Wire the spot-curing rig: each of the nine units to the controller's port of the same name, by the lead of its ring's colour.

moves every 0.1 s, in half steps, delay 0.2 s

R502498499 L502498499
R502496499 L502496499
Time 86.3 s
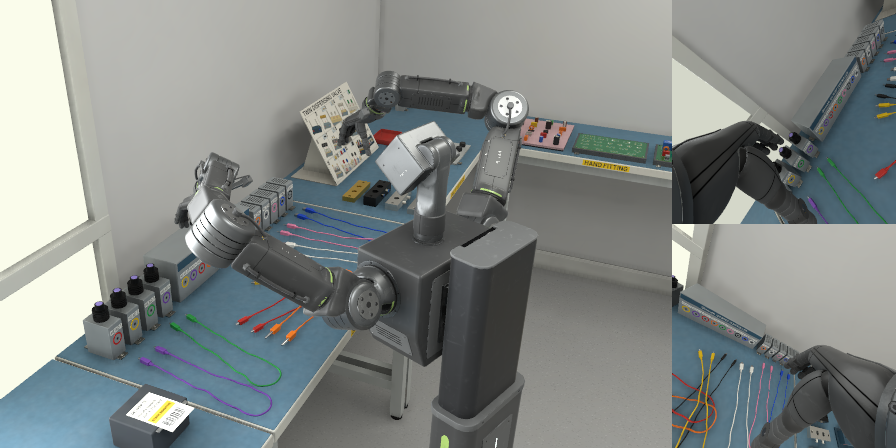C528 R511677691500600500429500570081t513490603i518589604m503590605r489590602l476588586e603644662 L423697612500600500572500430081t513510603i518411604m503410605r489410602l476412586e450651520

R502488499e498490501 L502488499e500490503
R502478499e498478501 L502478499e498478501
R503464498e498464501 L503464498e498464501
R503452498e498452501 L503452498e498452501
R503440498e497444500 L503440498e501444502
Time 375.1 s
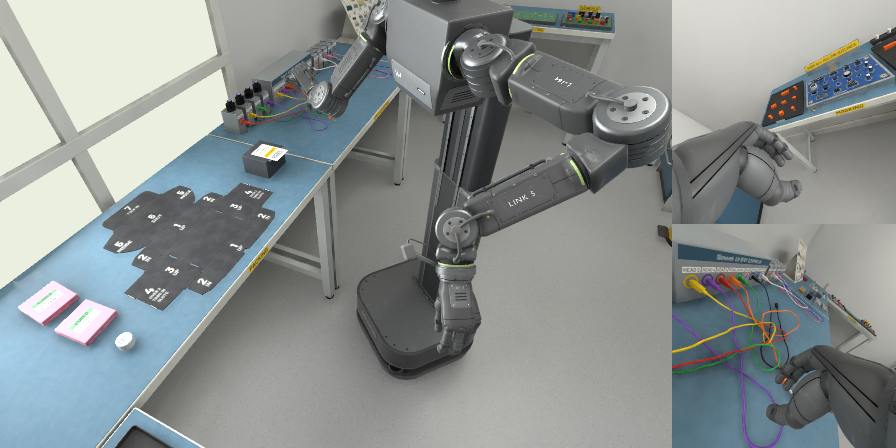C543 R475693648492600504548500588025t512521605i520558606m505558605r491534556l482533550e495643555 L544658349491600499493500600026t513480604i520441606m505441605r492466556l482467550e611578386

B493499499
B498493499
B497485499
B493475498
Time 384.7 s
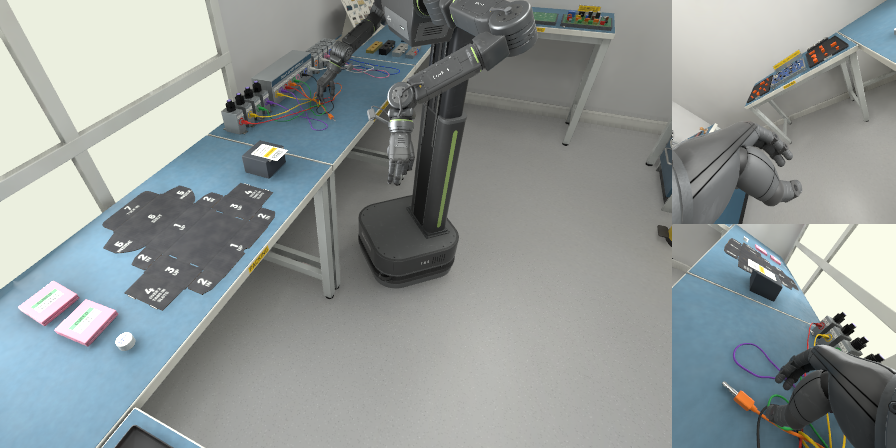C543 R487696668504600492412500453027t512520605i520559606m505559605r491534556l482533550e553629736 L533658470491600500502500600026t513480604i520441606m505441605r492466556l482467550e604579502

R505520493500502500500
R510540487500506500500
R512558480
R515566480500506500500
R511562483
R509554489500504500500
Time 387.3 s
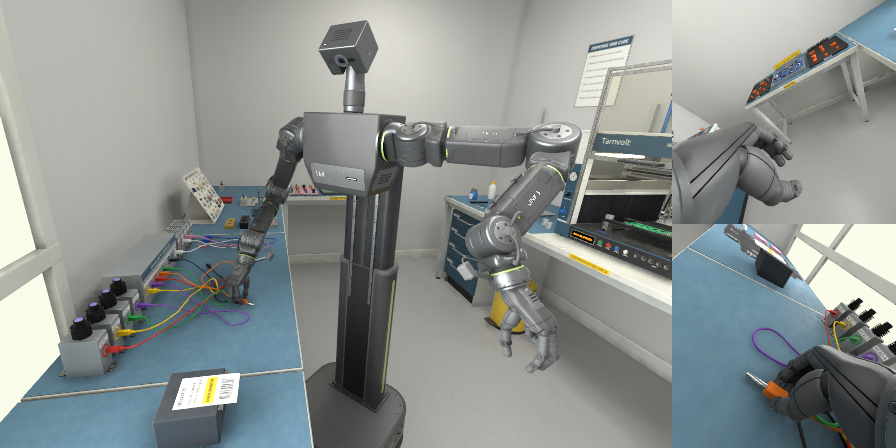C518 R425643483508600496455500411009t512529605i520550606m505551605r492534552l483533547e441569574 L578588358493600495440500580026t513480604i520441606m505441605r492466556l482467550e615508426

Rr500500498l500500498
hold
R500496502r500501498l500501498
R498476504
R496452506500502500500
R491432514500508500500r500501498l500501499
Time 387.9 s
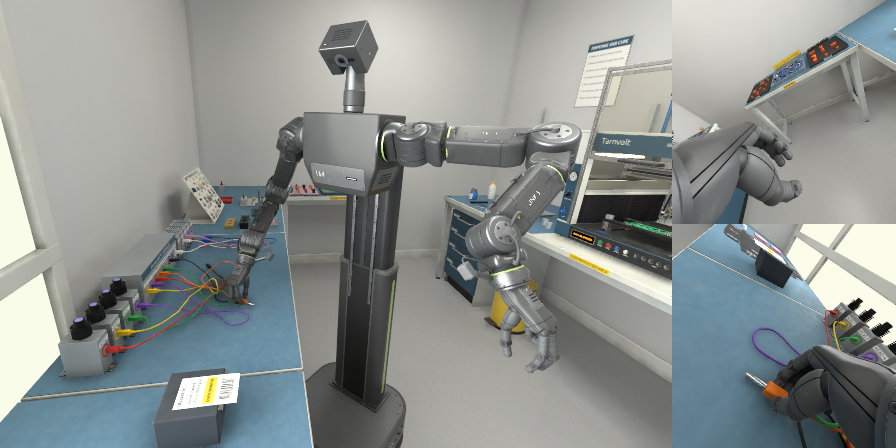C518 R425643483508600496455500411009t512529605i520550606m505551605r492534549l482533544e441569574 L578588358493600495440500580026t513480604i520441606m505441605r492466556l482467550e615508426

R485420523500516500500
R471424541500528500500
R462436557500538500500
R454452568500546500500
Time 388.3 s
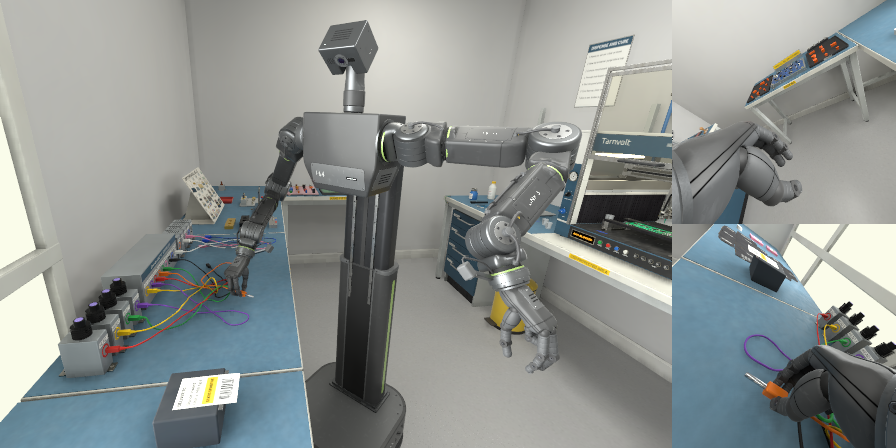C518 R424634485508600496452500412009t512529605i520550606m505551605r492535547l482535543e440566578 L578588358493600495440500580026t513480604i520441606m505441605r492466556l482467550e615508426

R453466572500550500500
R451478572500552502500
R453486572500552502500
R453492570502552502500e563498516
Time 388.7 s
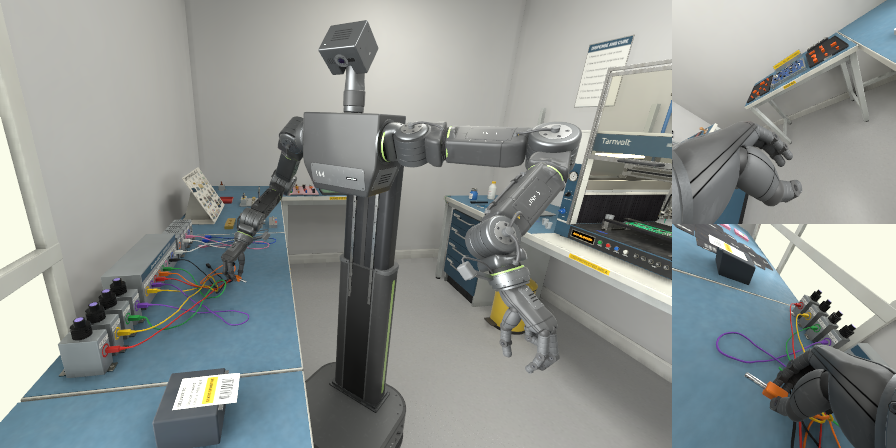C518 R418625493507600494435500424009t512529605i520550606m505551605r492535547l482535543e446561585 L578588358493600495440500580026t513480604i520441606m505441605r492466556l482467550e615508426

R453496570502552500500
R453498570502552500500
R453500570500552500500
R453500570500552502500
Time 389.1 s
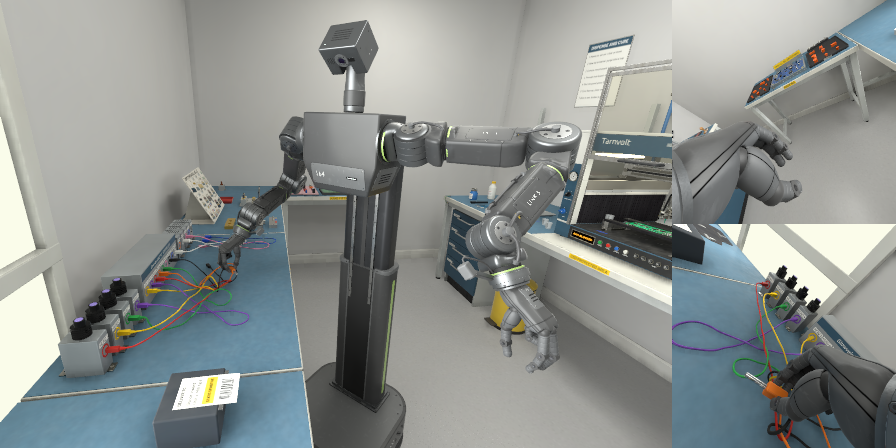C518 R410623504505600492417500445009t512529605i520550606m506551605r492535547l482535543e455560588 L578588358493600495440500580026t513480604i520441606m505441605r492466556l482467550e615508426

R453502570500552502500
R455500570502552502500
R454500568502552500500
R454500568502552500500e527520481
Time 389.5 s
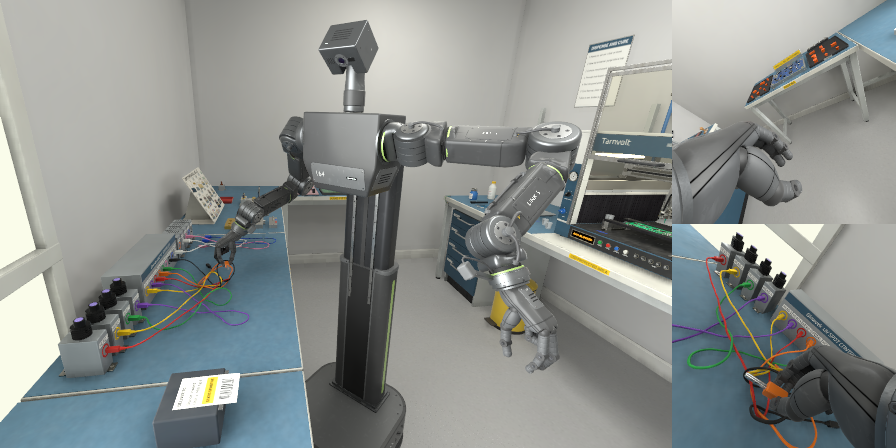C518 R403623514503600491405500470009t512529605i520550606m506551605r492535547l482535543e463562587 L578588358493600495440500580026t513480604i520441606m505441605r492466556l482467550e615508426

R454502568500552500500e521520479
R452502568500552500500e517520479
R453500570500552502500e513522476
R453500570502552502500
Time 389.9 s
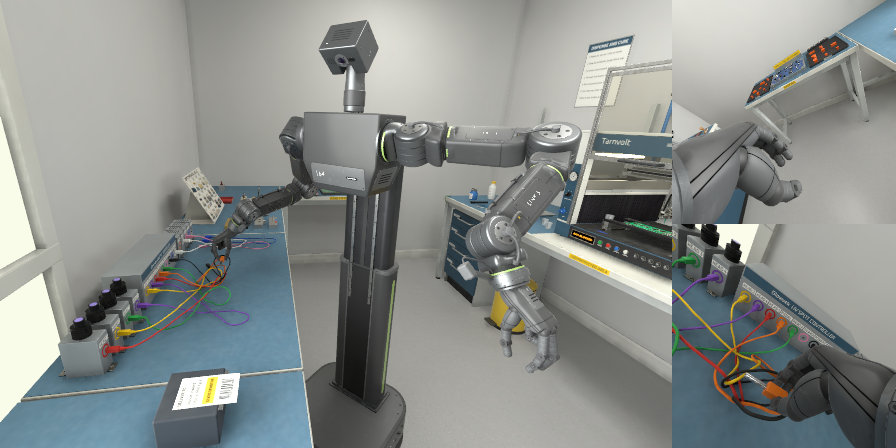C518 R396623525501600491400500497009t512529605i520550606m506551605r492535547l482535543e468565585 L578588358493600495440500580026t513480604i520441606m505441605r492466556l482467550e615508426

R454500568502552500500
R454500568502552500500
R454500568500552500500
R452500568500552500500
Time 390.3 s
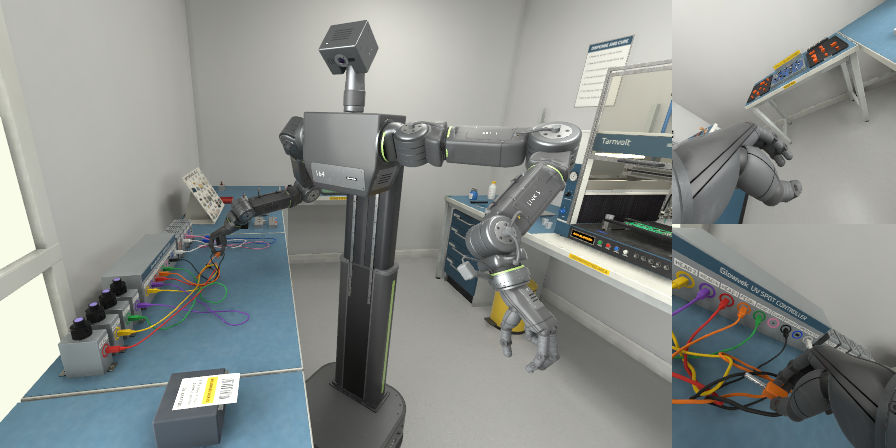C518 R388623535498600491403500524009t512529605i520550606m506551605r492535547l482535543e470568581 L578588358493600495440500580026t513480604i520441606m505441605r492466556l482467550e615508426

R452500568500552500500e477524471
R452500568502552500500e471522473
R452500568502552500500
R454502568502552500500
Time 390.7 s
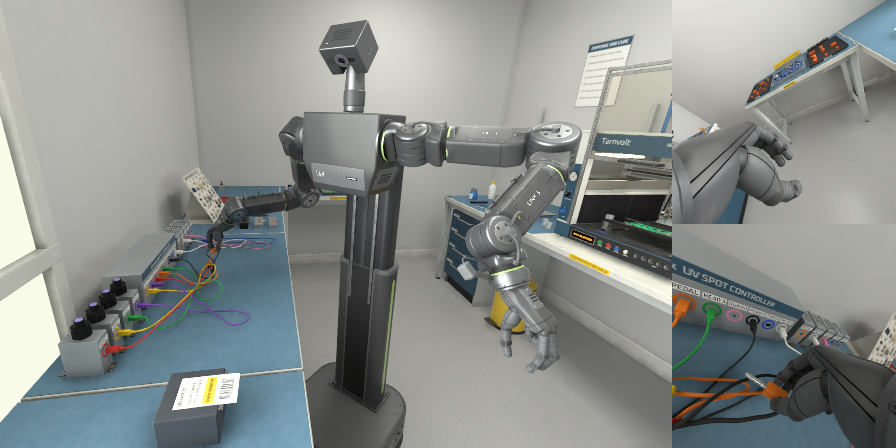C518 R381623545496600492413501550009t512529605i520550606m506551605r492535547l482535543e468572576 L578588358493600495440500580026t513480604i520441606m505441605r492466556l482467550e615508426

R454502568502552500500
R455504570502552502500
R451506570502552502500e454524452
R451508570502552502500e457542410
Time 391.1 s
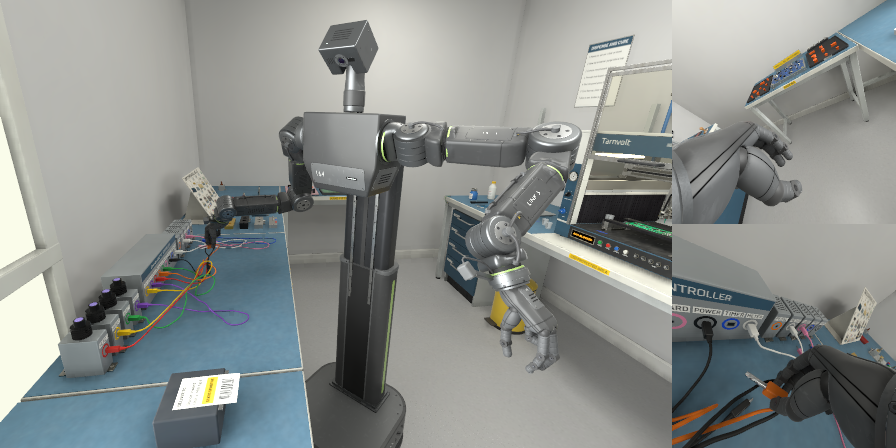C518 R374624555494600494431501572009t512529605i520550606m506551605r492535547l482535543e463575572 L578588358493600495440500580026t513480604i520441606m505441605r492466556l482467550e615508426

R452510568502552502500e452548386
R456514566502550500500e442540382
R460516561500548498500e432522404
R466512551500540500500e436508434
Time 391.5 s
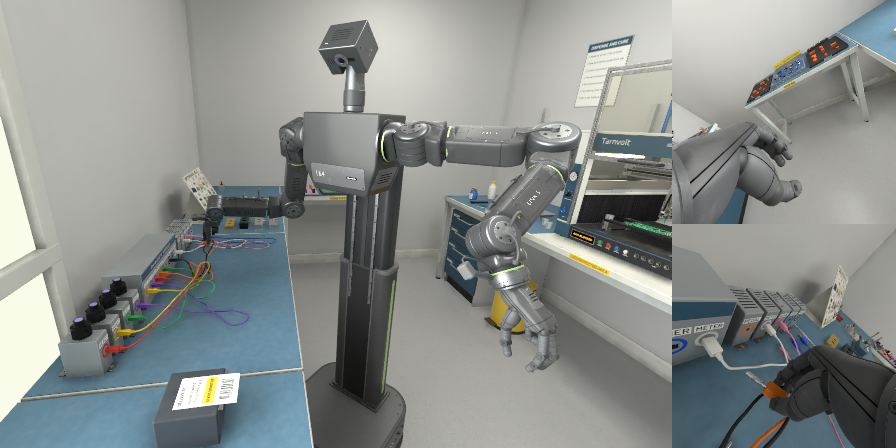C518 R366624566491600496453499588009t512529605i520550606m505551605r492535547l482535543e456581561 L578588358493600495440500580026t513480604i520441606m505441605r492466556l482467550e615508426

R475510541500532500500e449500460
R485506527502520500500e467498473
R493502516e479500479
R496500508e489502478
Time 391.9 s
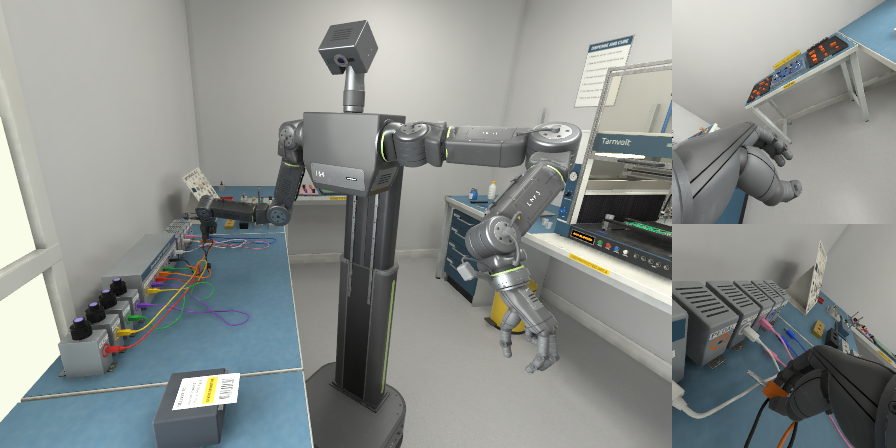C518 R360626574491600498475500597009t513529605i520550606m505550605r492535547l482535543e446583548 L578588358493600495440500580026t513480604i520441606m505441605r492466556l482467550e615508426

Re493502478
hold
R500500504e497502480
Re497502484
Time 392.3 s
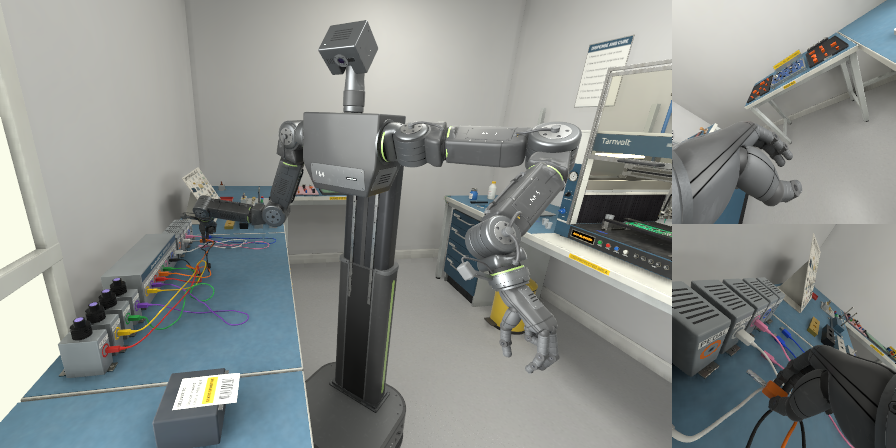C518 R359627576491600499479500598009t513529605i520550606m505550605r492535547l482535543e444583545 L578588358493600495440500580026t513480604i520441606m505441605r492466556l482467550e615508426

hold
hold
hold
hold
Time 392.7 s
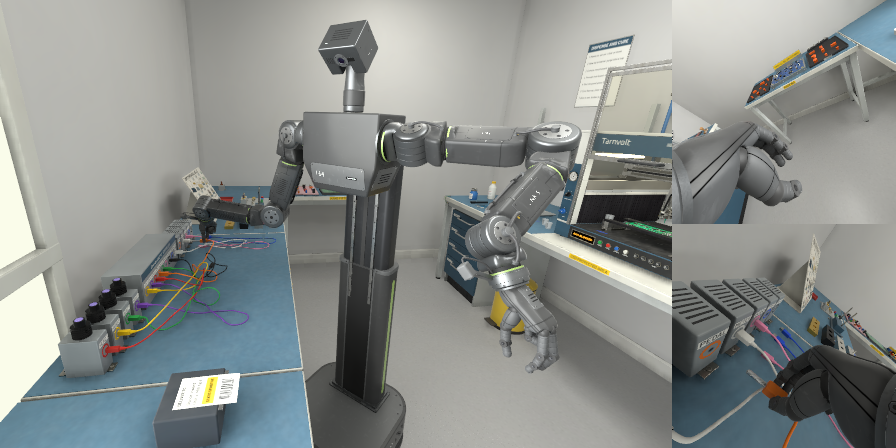C518 R359627576491600499479499598009t513529605i520550606m505550605r492535547l482535543e443584542 L578588358493600495440500580026t513480604i520441606m505441605r492466556l482467550e615508426

R482510501e478496487
R464520499e455490476
R446526498498500498500e435482466
R440528496e427476467
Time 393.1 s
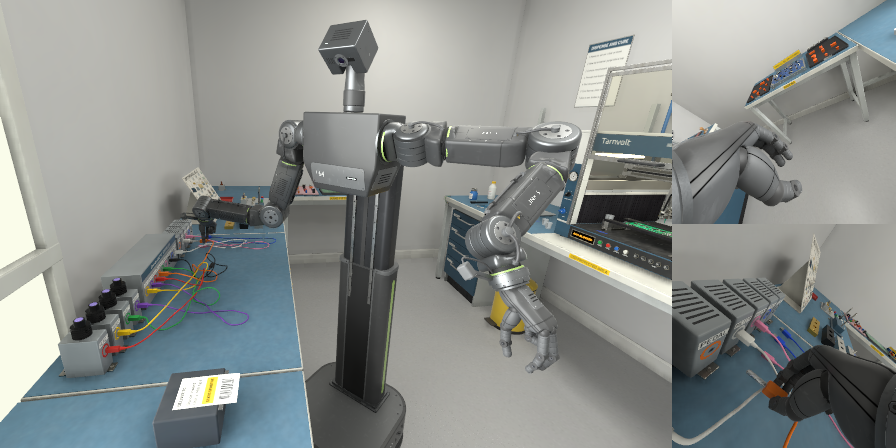C518 R358627576491600499479499598009t513529605i520550606m505550605r492535547l482535543e443584542 L578588358493600495440500580026t513480604i520441606m505441605r492466556l482467550e615508426

R444520494e433474474
R452512494e445476486
R466504495500500500500
R474500497
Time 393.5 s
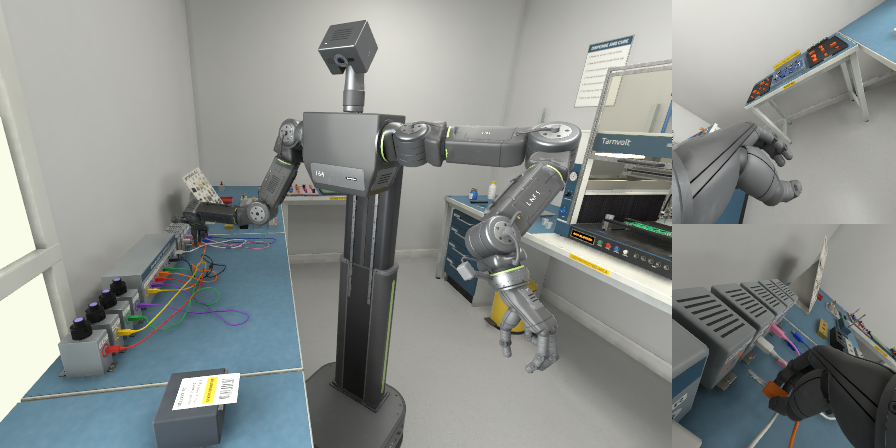C518 R350631575493600498480500598009t513529605i520550606m505550605r492535547l482535543e433580537 L578588358493600495440500580026t513480604i520441606m505441605r492466556l482467550e615508426

R480500499
R484500501
R488500500
hold
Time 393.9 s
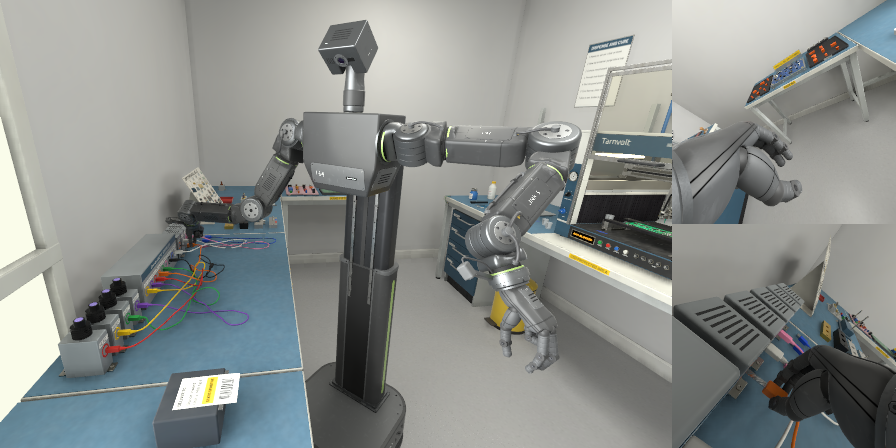C518 R345632574493600498480500598009t513529605i520550606m505550605r492535547l482535543e427578536 L578588358493600495440500580026t513480604i520441606m505441605r492466556l482467550e615508426

hold
hold
hold
hold
R498500502t503528487i497485494m499489495r500501500
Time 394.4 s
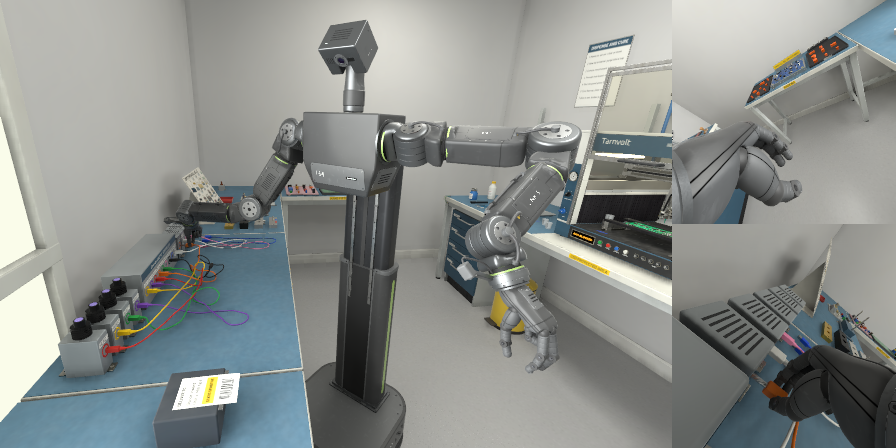C518 R344632574492600498480500598009t513529605i520550606m505550605r492535547l482535543e426577536 L578588358493600495440500580026t513480604i520441606m505441605r492466556l482467550e615508426

R494500500t506540475i495477489m499482490
R488500500t508546466i494474485m499478486
R482500499i494473485m499478486
R478500497
R476500495
R478500495
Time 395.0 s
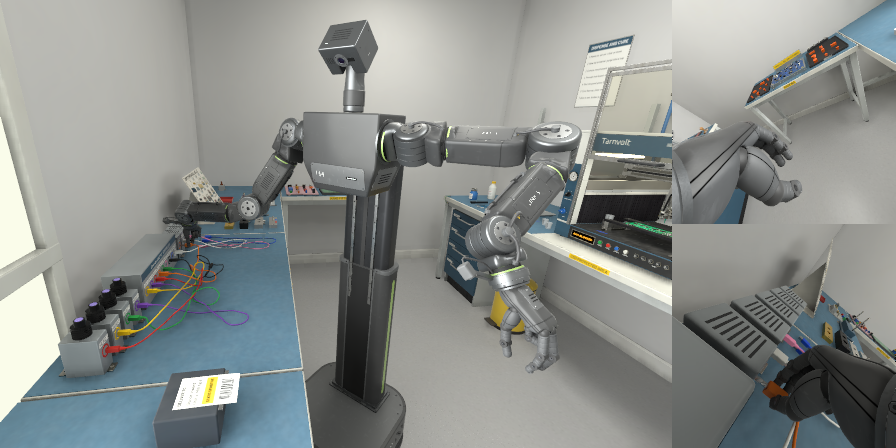C518 R343632574493600498480500598007t513530605i521549606m505550605r492536547l482535543e424576536 L578588358493600495440500580026t513480604i520441606m505441605r492466556l482467550e615508426

R482500495
R484500497
R484500497
R486500497
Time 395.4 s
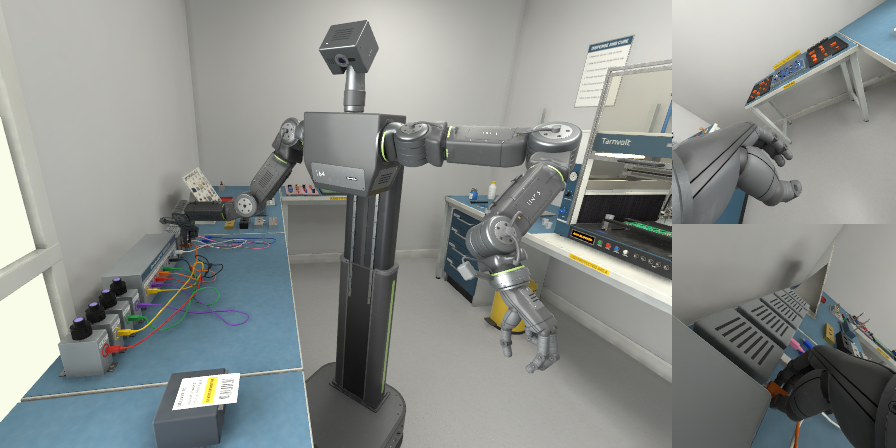C518 R340632573493600498480500598007t513530604i520549606m505550605r492536547l482535543e421574536 L578588358493600495440500580026t513480604i520441606m505441605r492466556l482467550e615508426

hold
hold
hold
hold
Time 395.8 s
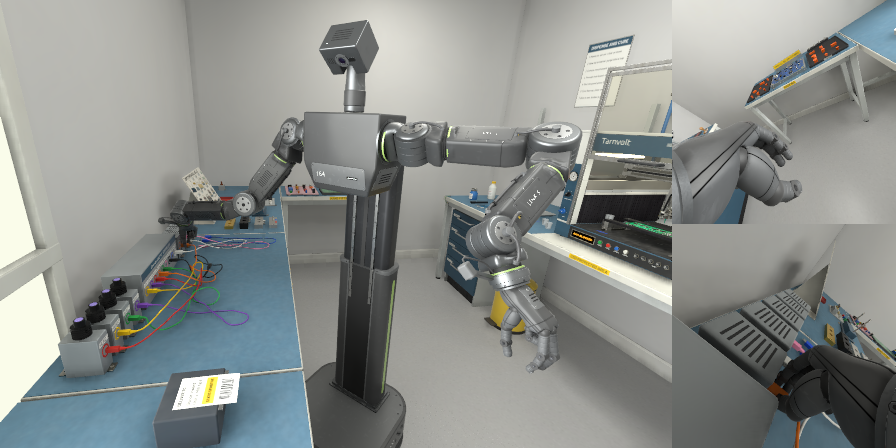C518 R339632573493600498480500598007t513530604i520550606m505550605r492536547l482535543e420573536 L578588358493600495440500580026t513480604i520441606m505441605r492466556l482467550e615508426

R492502496
R490502494
R488502492
R486502491
R484502491
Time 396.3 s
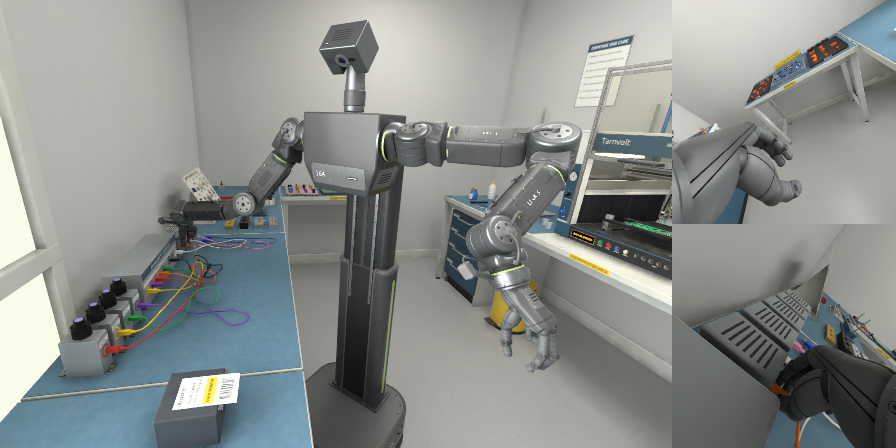C518 R339632573493600498480500598007t513530604i520550606m505550605r492536547l482535543e420573536 L578588358493600495440500580026t513480604i520441606m505441605r492466556l482467550e615508426

R482502491
R480500491
R480500491
hold
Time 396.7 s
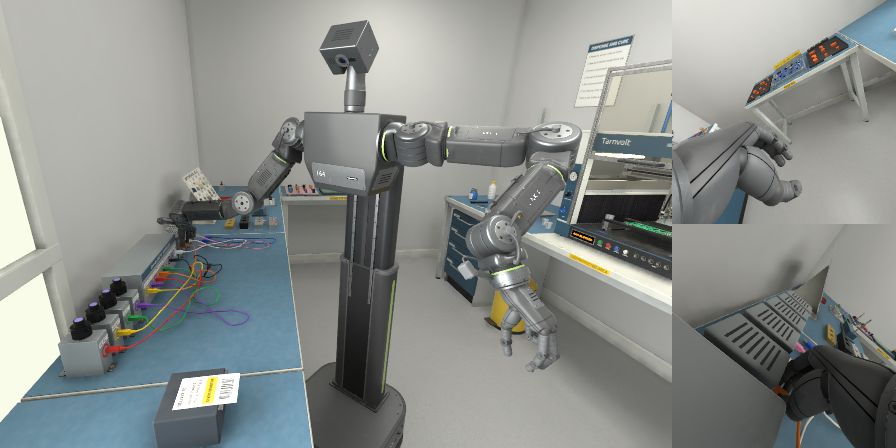C518 R338632572493600498480500598007t512531604i520550606m505550605r492536547l482535543e419572536 L578588358493600494440500580026t513480604i520441606m505441605r492466556l482467550e615508426

hold
hold
hold
R490500496
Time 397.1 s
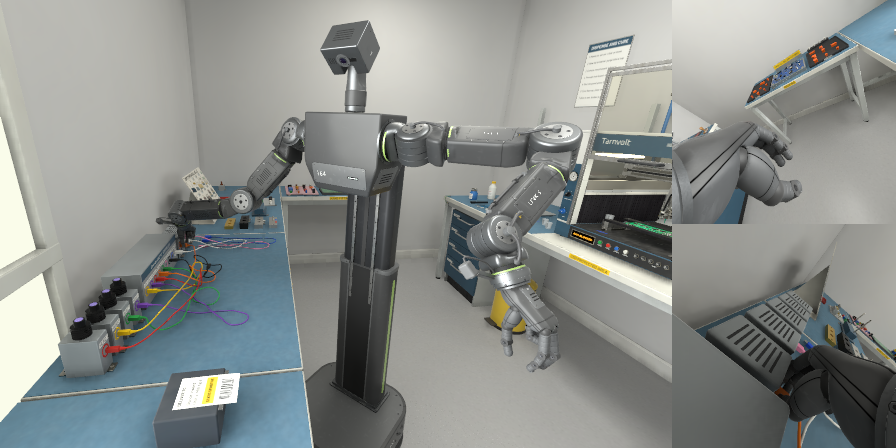C518 R338632572493600499481500598007t511531604i520550606m505550605r492536547l482535543e417571536 L579588358493600494440500580026t513480604i520441606m505441605r492466556l482467550e615508426

R494500500
R498500502
R500500504
hold
hold
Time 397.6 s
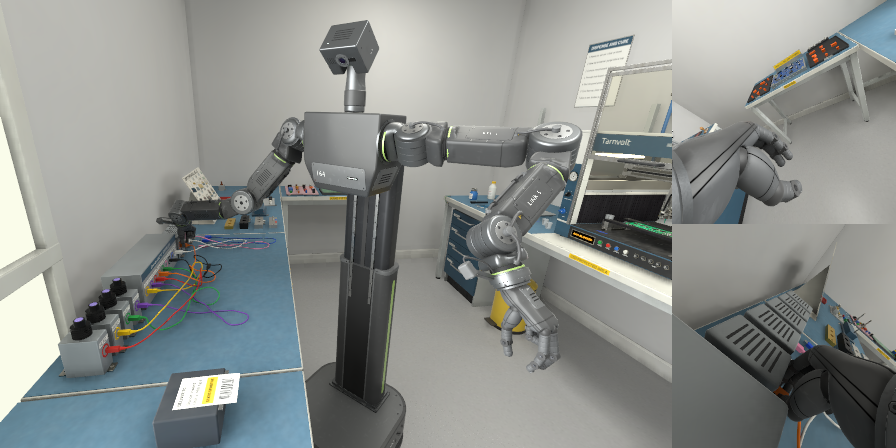C518 R338632572493600498480500598007t512530604i520550606m505550605r492536547l482535543e418571536 L579588358493600495440500580026t513480604i520441606m505441605r492466556l482467550e615508426

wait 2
Rt503527487i497485494m499488494
Rt499500500i499500500m500499500
Rt500499500i500501500m500501500
Rt500499500i500502500m500502500
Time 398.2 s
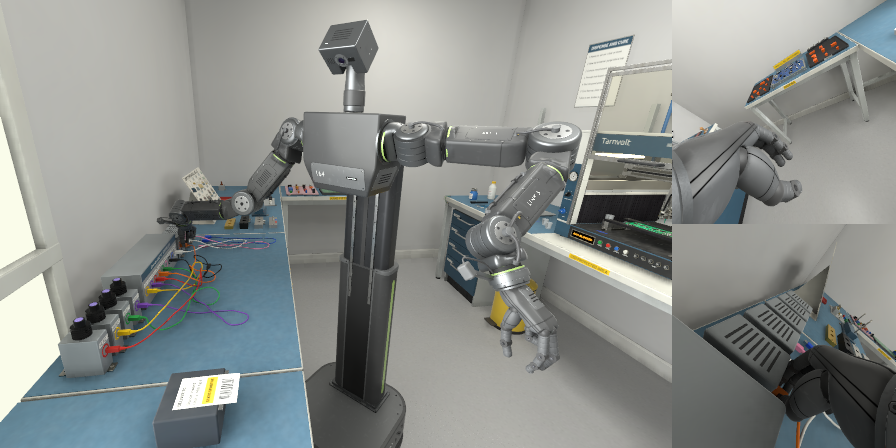C518 R338632573493600498480500598008t513529604i520550606m505550605r492536547l482535543e419572536 L578588358493600495440500580026t513480604i520441606m505441605r492466556l482467550e615508426

Rt501500500i500502500m500502500
Rt501499500i500502500m500502500
Rt501492499i500507499m500508500r500498502l500500502
Rt501490499r500498503l500499503
R502500502t500494500m500504500r500498506l500498505
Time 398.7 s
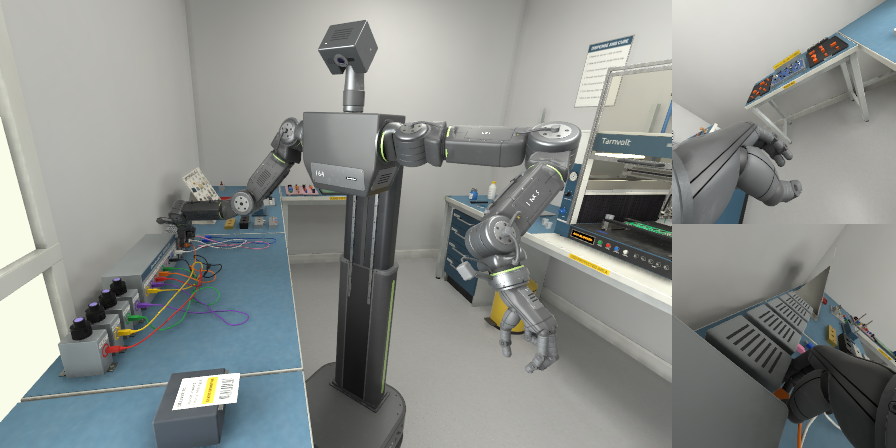C518 R338632573493600498480500598014t512527605i520553606m505553605r492536547l482535543e419572536 L578588358493600495440500580026t513480604i520441606m505441605r492466556l482467550e615508426

hold
R508492504l500500502
R520476505t500501500r500500502l501500501
R538462509l501500501
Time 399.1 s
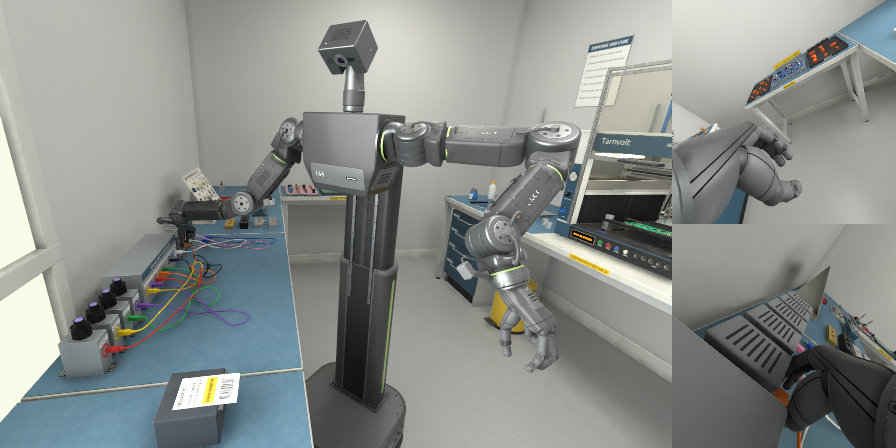C518 R338632573493600498480500598028t513518605i520559605m505559605r492534553l482533548e419572537 L578588358493600495440500580026t513480604i520441606m505441605r492466556l482467550e615508426

R558454512r500500502l500500501e559540480
R577458519500502502500l500500501e567542464
R591472529l500500501e570540449
R589492537500504502500e558532450
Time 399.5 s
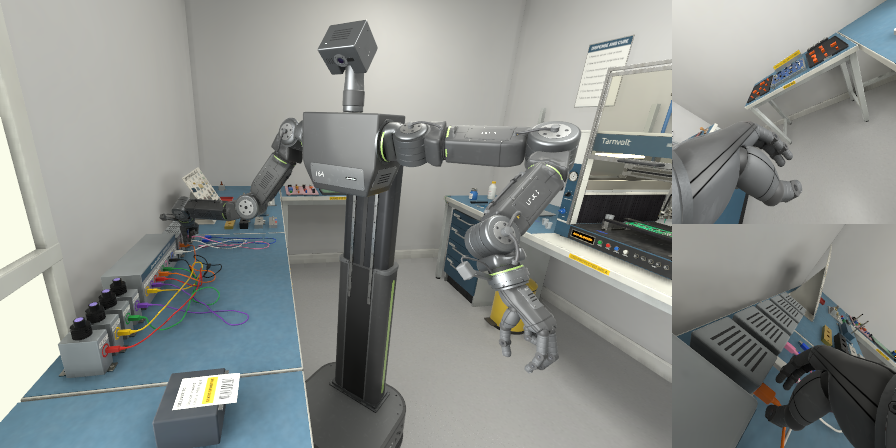C518 R342627574492600498480500598028t513519605i520559605m505559605r492534555l482533549e424576536 L578588358493600495440500580026t513480604i520441606m505441605r492466556l482467550e615508426

R572510541500506500500e539520465
R547516536
R525514525
hold
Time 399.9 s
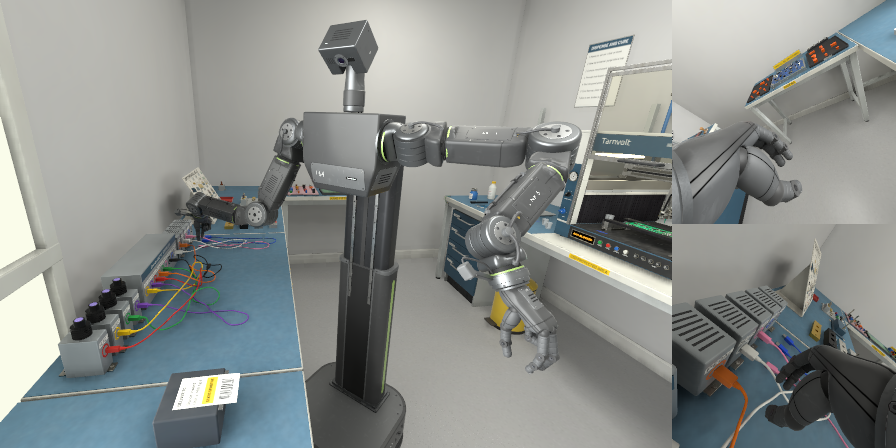C518 R355624578491600498481500598028t513519605i520559605m505559605r492534556l482533550e434581529 L578588358493600495440500580026t513480604i520441606m505441605r492466556l482467550e615508426

R504504506
hold
hold
B500499499
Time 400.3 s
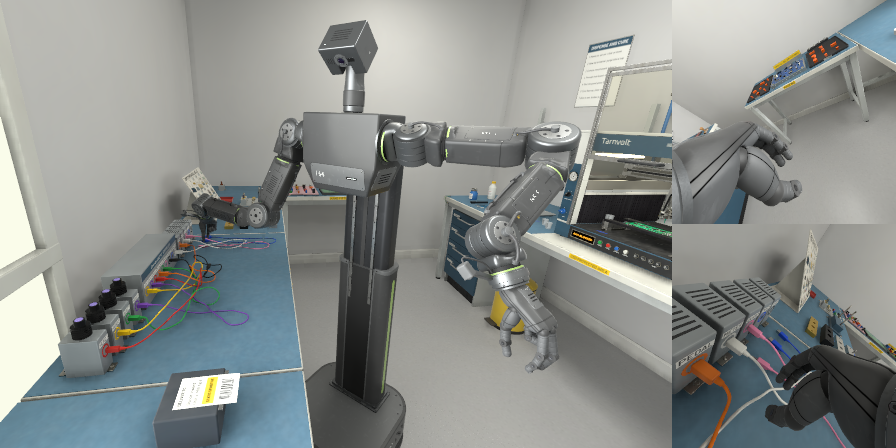C518 R358626581491600498482500598028t513519605i520559605m505559605r492534556l482533550e435582528 L578588358493600495440500580026t513480604i520441606m505441605r492466556l482467550e615508426

B499491494
B498476484
B496461473
B496452467
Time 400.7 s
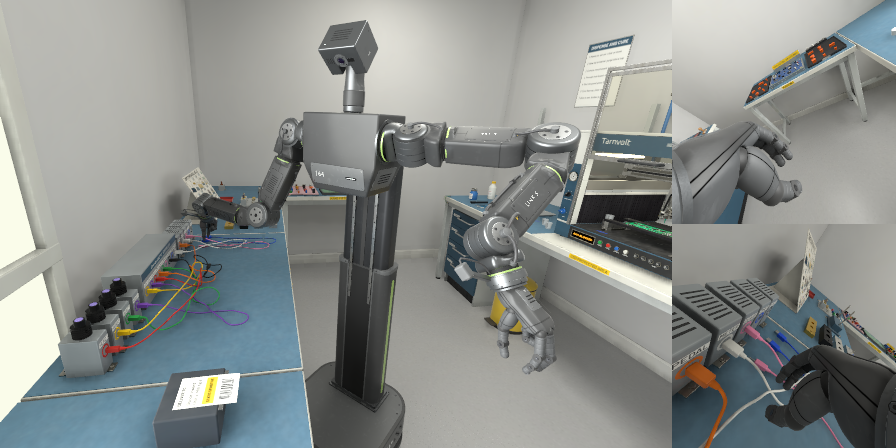C518 R358625583491600499483500599028t513519605i520559605m505559605r492534556l482533550e435582529 L576589358492600495441500581026t513480604i520441606m505441605r492466556l482467550e614508426

B495452467
B496460473
B498475483
hold
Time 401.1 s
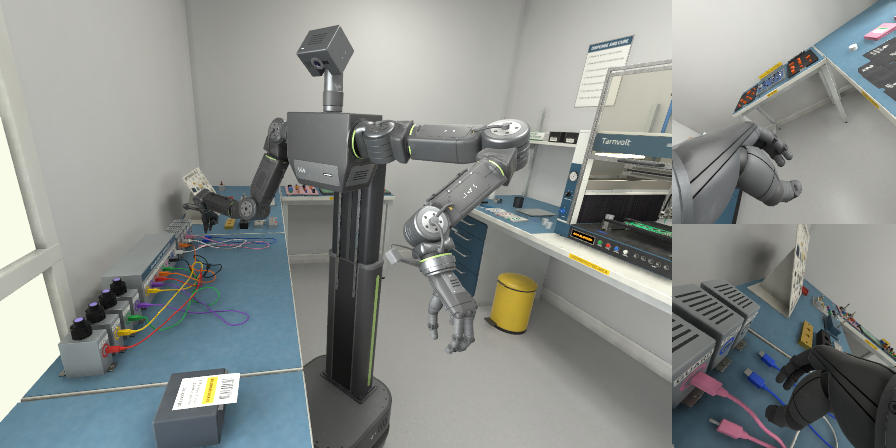C518 R349627612492600499492501600028t513519605i520559605m505559605r492534556l482533550e423582549 L545587368493600495448501586026t513480604i520441606m505441605r492466556l482467550e593508430

hold
hold
hold
hold
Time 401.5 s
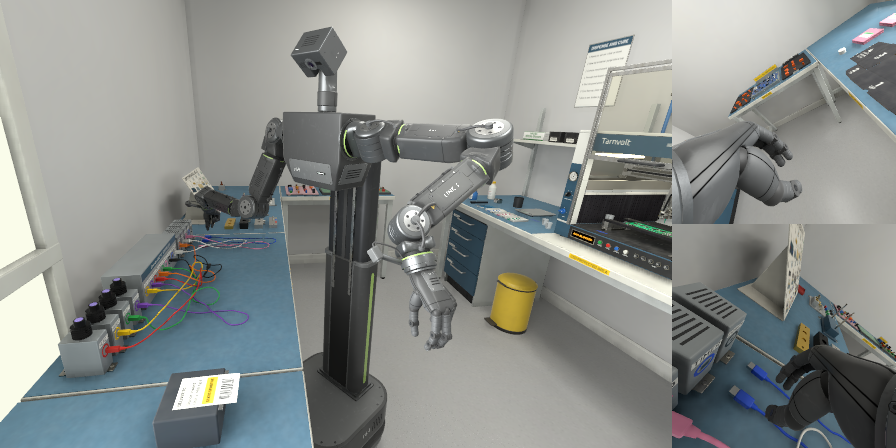C518 R349626616491600499494500600028t513519605i520559605m505559605r492534556l482533550e420582555 L542589368492600496450500587026t513480604i520441606m505441605r492466556l482467550e585508432

hold
hold
hold
hold
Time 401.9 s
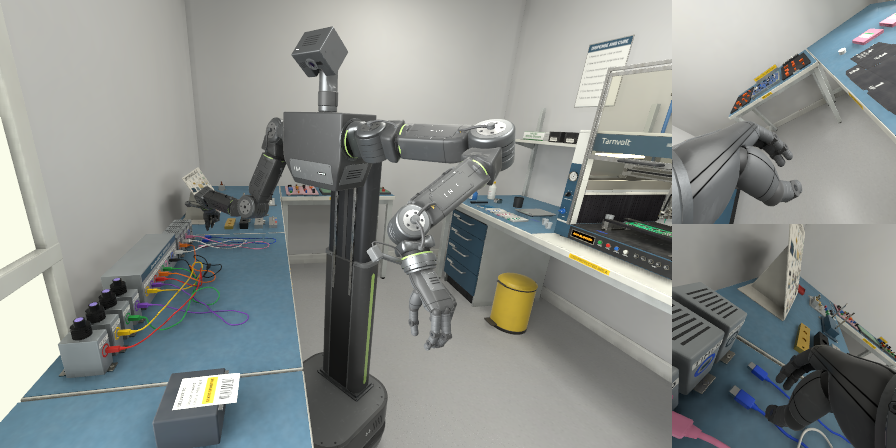C518 R348626617491600499494500600028t513519605i520559605m505559605r492534556l482533550e419582555 L541588369493600495450500587026t513480604i520441606m505441605r492466556l482467550e586508432

hold
hold
hold
hold
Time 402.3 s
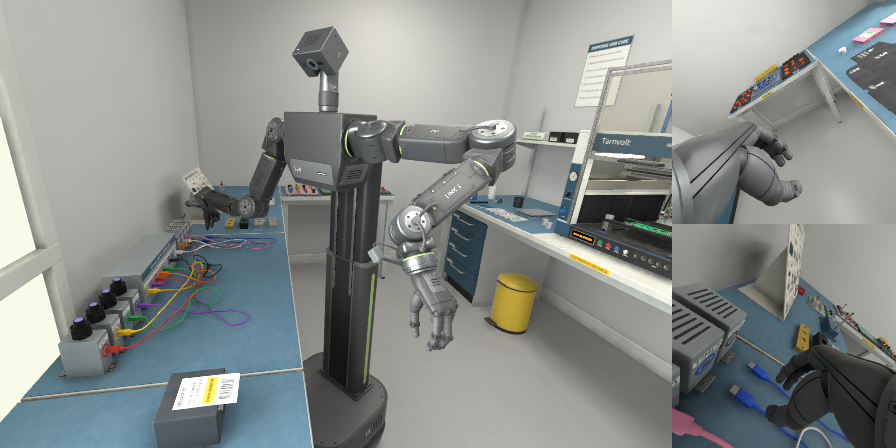C518 R349626617491600499494500600028t513519605i520559605m505559605r492534556l482533550e419582555 L541588369492600496450500587026t513480604i520441606m505441605r492466556l482467550e586508432

hold
R492518502
R482540503
R474558503
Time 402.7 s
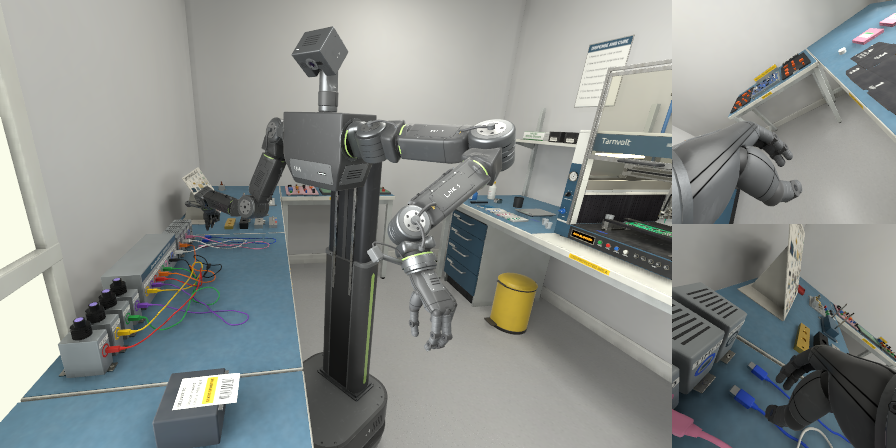C518 R349626617491600499494500600028t513519605i520559605m505559605r492534556l482533550e420582555 L541588369492600495450500587026t513480604i520441606m505441605r492466556l482467550e586508432

R474566503500502500500
R480562503
R488554500
R494546500
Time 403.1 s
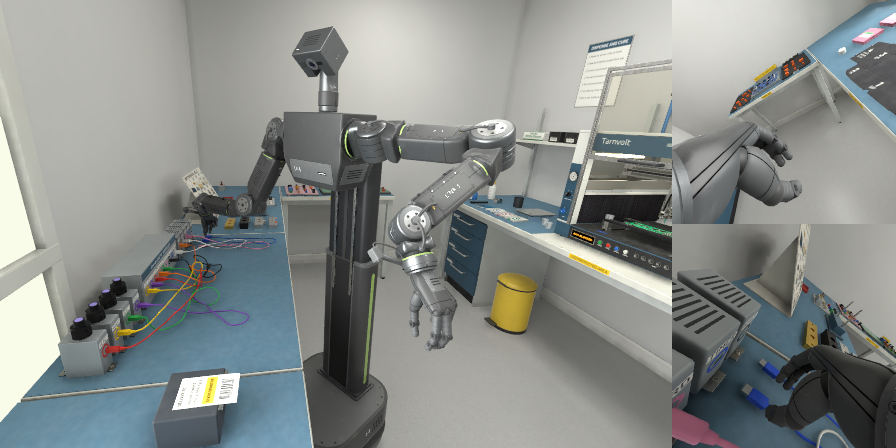C518 R345635617492600499495500600028t513519605i520559605m505559605r492534556l482533550e417581557 L541588369492600496450500587026t513480604i520441606m505441605r492466556l482467550e586508432

R498538500
R500528502
hold
hold
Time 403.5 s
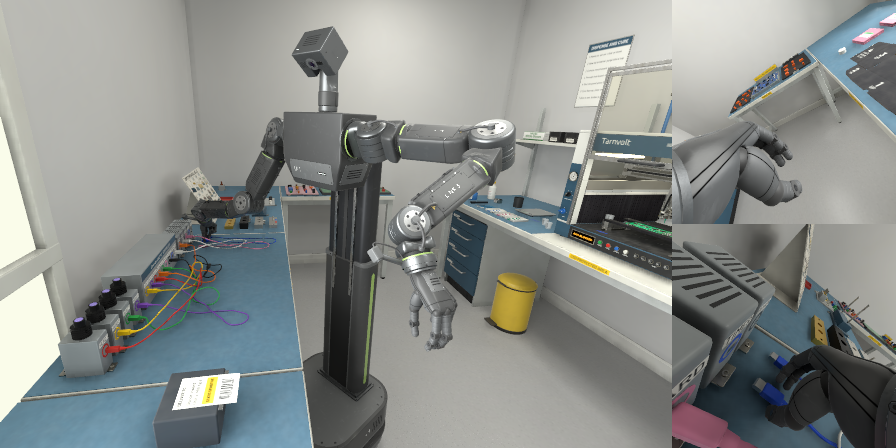C518 R344642617492600499495500600028t513519605i520559605m505559605r492534556l482533550e414579560 L541588369492600496450500587026t513480604i520441606m505441605r492466556l482467550e586508432

Rt500503500i500498500m500498500
Rt500505500i500495500m500496500
Rt500505500
Rt500505500i500495500m500495500
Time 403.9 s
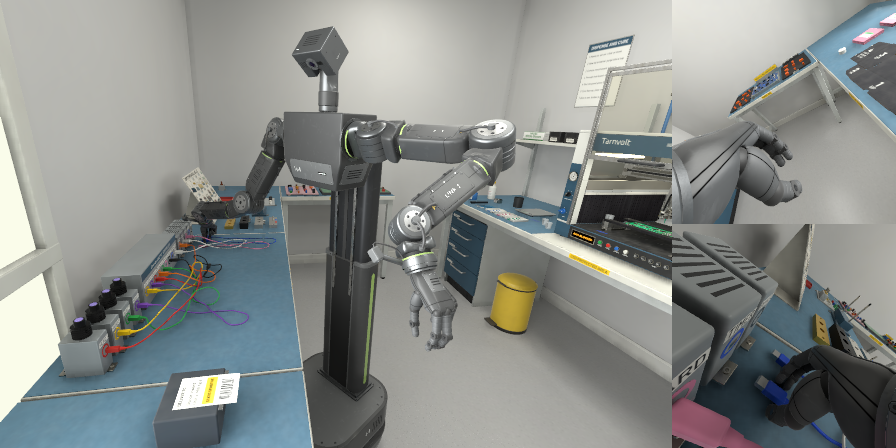C518 R344643617491600500495500600025t513521605i520558605m505559605r492534556l482533550e414579560 L541588369492600496450500587026t513480604i520441606m505441605r492466556l482467550e586508432

Rt500504500i500495500m500495500
Rt499504500i500495500m500495500
Rt499505500i500495500m500495500
Rt500500499i500500499m500495500
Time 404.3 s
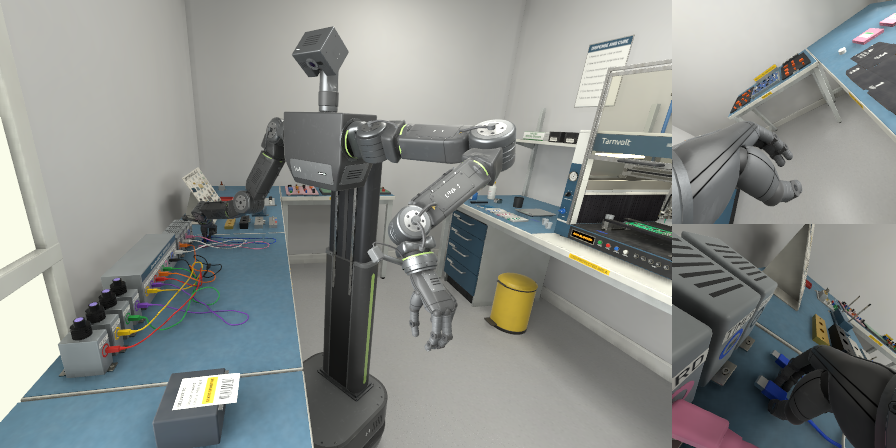C518 R344643617491600500495500600015t513526605i520552605m505555605r492534556l482533550e414579560 L541588369492600495450500587026t513480604i520441606m505441605r492466556l482467550e586508432

Rt500499500m500494500
Rm500494500
Rm500493500
Rt500502500i500502501m500497499
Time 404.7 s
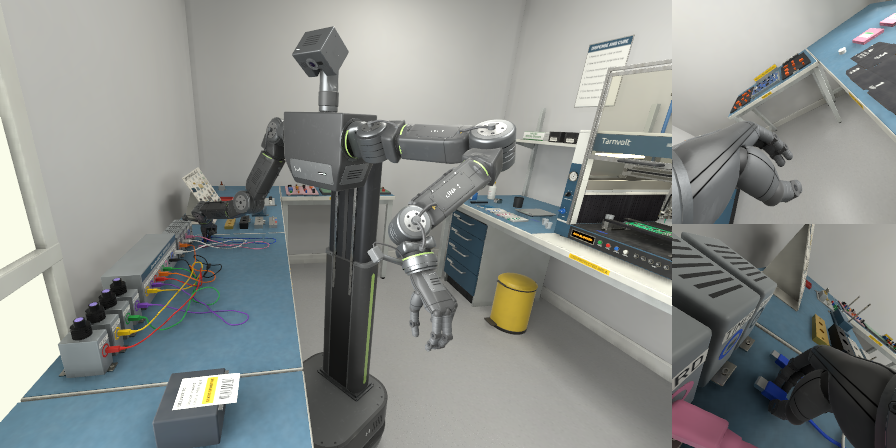C518 R344643617491600500495500600014t512525605i520552605m506552606r492534556l482533550e414579560 L541588369492600495450500587026t513480604i520441606m505441605r492466556l482467550e586508432

Rt501511497i499498500m499495497r500500499
Rt502519493i499494498m499492495r500500497l500500498
Rt502522491i499491496m499488494l501500498
Ri499491497r500500497
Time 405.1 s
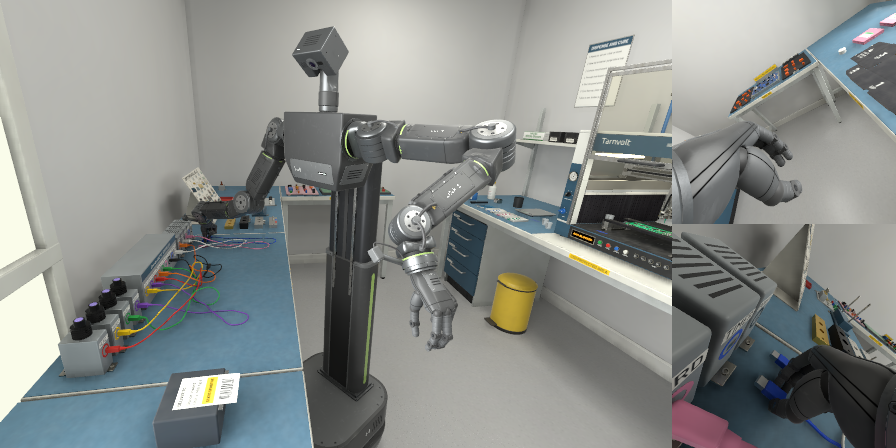C518 R344643617491600500495500600011t513528605i520552605m506551606r492534555l482533550e414579560 L541588369492600495450500587026t513480604i520441606m505441605r492466556l482467550e586508432

Rt501518493l501500498
Rr500500498
Rr500500498l500500498
hold
